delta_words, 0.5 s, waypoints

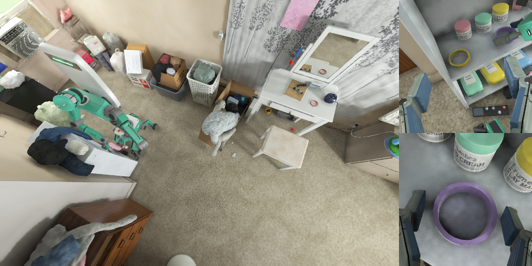R -1318 1756 365, -5 61 -79, -100 0 6, 90. L -1056 1593 448, -62 44 -65, -73 0 69, 88. Base. Camera 1771, -5 94 34, 100 6 0

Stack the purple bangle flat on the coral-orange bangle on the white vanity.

R left 1 down 1 away 1 tipaway 0 close 30 L right 0 tipaway 0
